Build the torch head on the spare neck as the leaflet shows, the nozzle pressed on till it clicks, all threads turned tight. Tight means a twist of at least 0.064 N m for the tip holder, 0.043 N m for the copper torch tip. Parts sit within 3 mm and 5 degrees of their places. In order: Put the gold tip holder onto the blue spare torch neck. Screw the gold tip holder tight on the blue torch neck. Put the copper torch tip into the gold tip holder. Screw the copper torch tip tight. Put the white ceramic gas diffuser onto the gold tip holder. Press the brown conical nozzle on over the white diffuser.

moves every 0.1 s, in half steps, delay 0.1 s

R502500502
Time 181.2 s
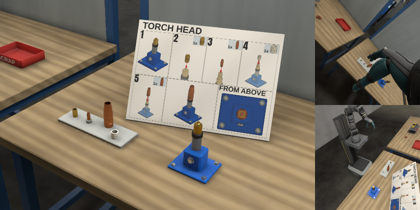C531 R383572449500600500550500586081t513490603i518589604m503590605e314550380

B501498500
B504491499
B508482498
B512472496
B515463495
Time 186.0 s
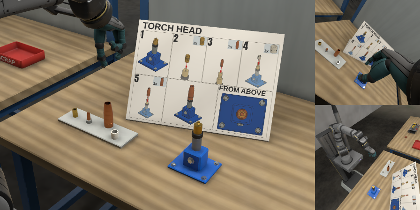C531 R474592453500600500556500583019t513517604i513560605m505537562e418550366

R431578607t500508499i500492499m500500499
R431578607502494500500t499500500i499502500m500501500
R431578607m500500501
R431578607502494502500t500496501m500500501
R431580607
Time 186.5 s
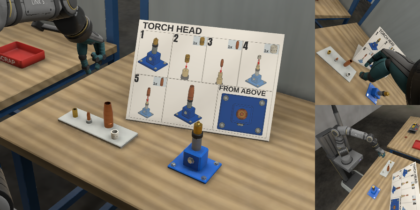C531 R460609475500600499553501585014t513521604i513557605m505537562e432550376

R433584605502496500500
R436590600502496500500
R441598593502496500500
R446606586502496500500
R457612572
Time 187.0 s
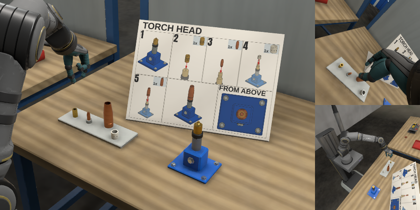C531 R447626496499600499551501586017t513519605i513560605m505537562e445558397

R471614549e500558575
R485604527
R496586511
R501558504
R502530500
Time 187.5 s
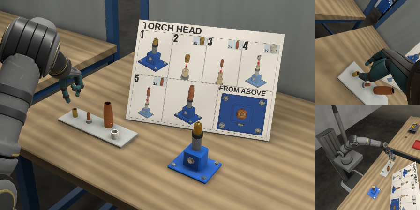C531 R440648506500600499550501587017t513519605i513560605m505537562e446569412

hold
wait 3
R502500500
R504500497
R503500495
R505500493
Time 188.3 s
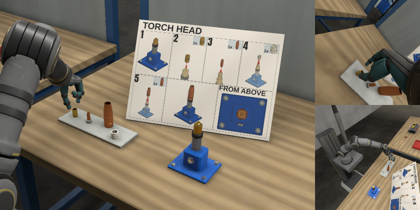C531 R440652506500600500550500587017t513519605i513560605m505537562e445570413

R505502493
R505504493
R503508495
R504510497
R502512498
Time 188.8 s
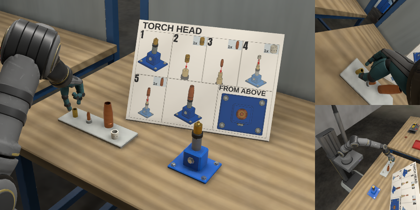C531 R441652505500600500550500587017t513519605i513560605m505537562e445570413

R502514500
R502514498
R502514500
R502512500
R500512500
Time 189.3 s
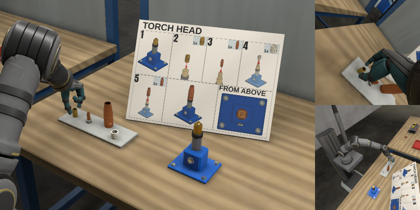C531 R441655505500600500550500587017t513519605i513560605m505537562e445571413

R500514500
R500512498
hold
hold
hold
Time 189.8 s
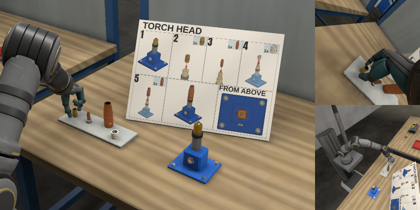C531 R441658505500600500550500587017t513519605i513560605m505537562e445572414

R502498500
hold
hold
hold
R504498499
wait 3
Rt500504500i500499501
R500498498t500506500i500497501
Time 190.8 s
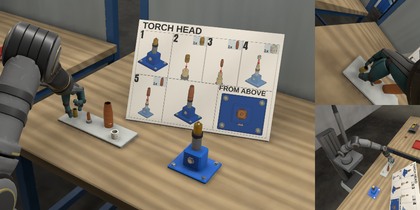C531 R441658505500600500550500587017t513519605i513560605m505537562e445572414

Ri500496500
Rt500505500i500493500
Rt500504500i501493500
Rt500504500
Rt500504500i501493500
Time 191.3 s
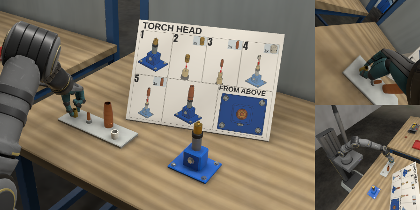C531 R441658505500600500550500587006t513527605i513553606m505537562e445571414

Rt500502499i500496499
Rt500506498i500492497m500500498
Rt500507498i501492497m500500497
R502490500t500509498i501492498
R502472500m500500497
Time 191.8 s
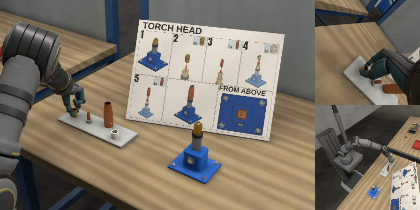C531 R441658505500600500550500587004t513527605i513550605m505537560e445572414

R504444497m500500497
R507416495
R524398485
R551394468500504500500t500507498m500500497
R580404450500508500500
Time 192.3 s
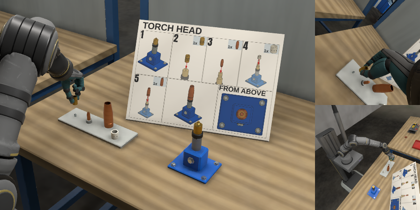C531 R443644504500600500550500587003t513528605i513550606m505537557e445567410

R602418437500512500500e519454421
R614434429498514500500
R620446426498516500500
R622454423498516500500
R623460423500516500500
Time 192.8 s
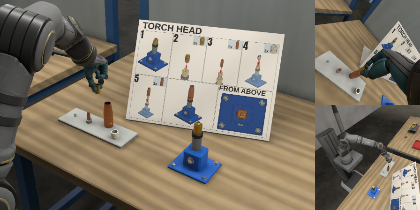C531 R463629490500600500557500582003t513528605i513550606m506537555e448558394

R623462423500516500500
R625464422498516500500
R623464421498516500500
R625464422498516500500
R623466421500516500500
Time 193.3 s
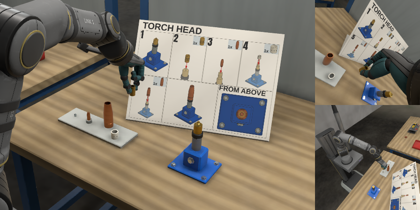C531 R488621474500600500566500575003t513528605i513550606m506537555e447553383

R625468422500516500500e515498471
R625474421500516498500e523502473
R625480421500516498500
R618496426498514500500
R603516435500510500500
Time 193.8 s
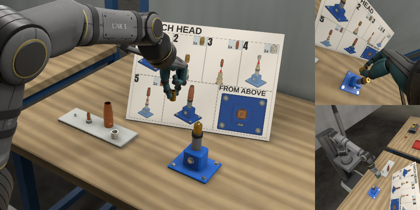C531 R513616458500600500574500568003t513528605i513550606m506537555e450553376

R578536452500506500500
R545544471
R520538486
R506524497
hold
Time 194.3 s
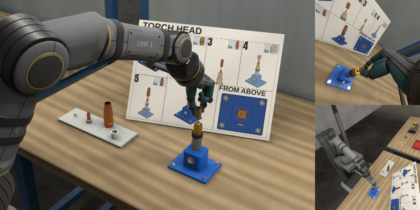C531 R525622450500600500576500565003t513528605i513550606m506537555e457555375

hold
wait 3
R502500502
R503502504
R503504506
R503506504
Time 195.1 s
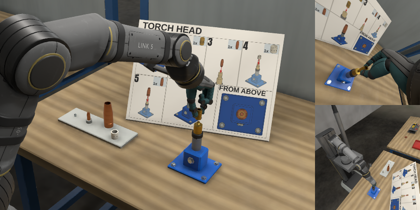C531 R526623450500600500576500565003t513528605i513550606m506537555e457556375

R502508502
R502508502
R500508500
R500506502
R500504500
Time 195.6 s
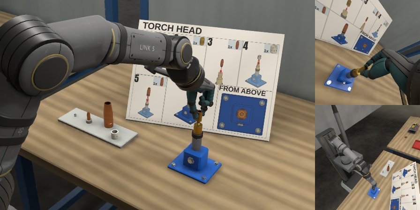C531 R526625451500600500576500565003t513528605i513550606m506537555e458556375

R500504500
hold
R500504500
hold
R500504500
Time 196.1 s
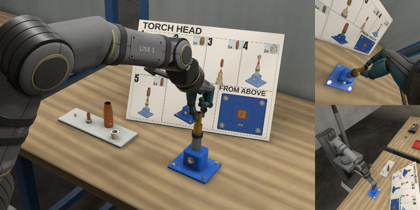C531 R526626451500600500576500565003t513528605i513550606m506537555e458556375

hold
R502504500
hold
R500504502
R500504500
R500506500
R502500500
hold
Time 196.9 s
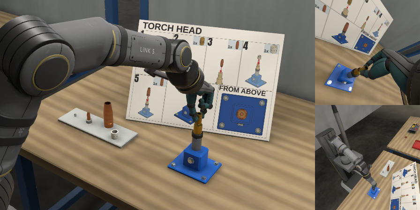C531 R526626451500600500576500565003t512528605i513550606m506537555e458556376

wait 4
Rt501506498i501494498m500500501
Rt500498500i500502500m500500502
Rt499495500i500505500
Rt496496500i503504500m500500502
Rt492499500i507501500m500500502
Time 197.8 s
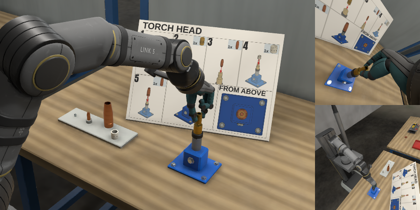C531 R526626451500600500576500565008t512525605i513553606m506537557e458556376

Rt490503500i510497500m500500502
Rt491506500i509495500m500500502
Rt496507500i504494500
Rt502508500i498492499m500500501
Rt507509499i495491498m500500501
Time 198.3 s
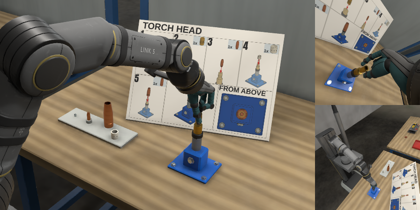C531 R526626451500600500576500565001t501529605i524549606m506537559e458556376

Rt508506499
Rt507504499
Rt507504499i497495498
Rt507504499i496495498
Rt508505499i496495498m500500501
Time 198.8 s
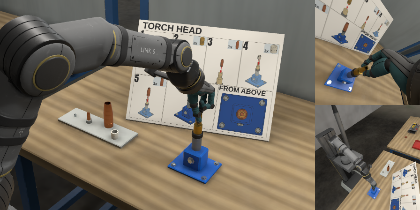C531 R526627451500600500576500565000t505531605i520547606m506537560e458556376

Rt508505498i496495497
R500498500t508506498i496494498
Rt508507498
hold
Rt504500500i499501500
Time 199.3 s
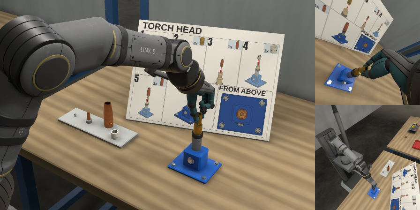C531 R526626451500600500576500565003t510528605i514550606m505537561e458556376

Rt503497500i499503500
Rt502496500i499505500
Rt499497499i500504499
Rt494499500i505502500
Rt490502500i510498500
